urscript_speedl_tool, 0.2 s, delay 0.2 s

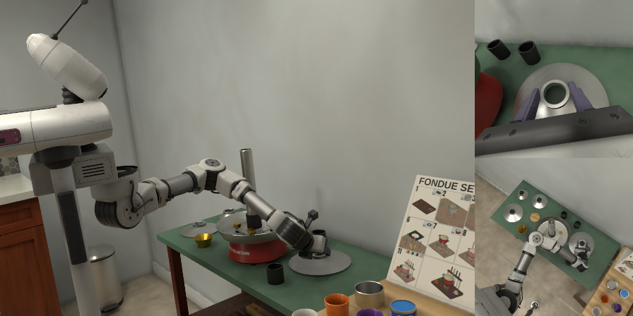R 192 608 1443, 42 59 69, 86 0 -52, 55. Base. Camera 652, -2 19 98, 99 11 0

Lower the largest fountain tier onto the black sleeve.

speedl(in_tool([0.040, 0.004, -0.029, -0.02, -0.01, 0.01]), a=5)
rq_move(162)
set_base([0.000, 0.000, 0.00])
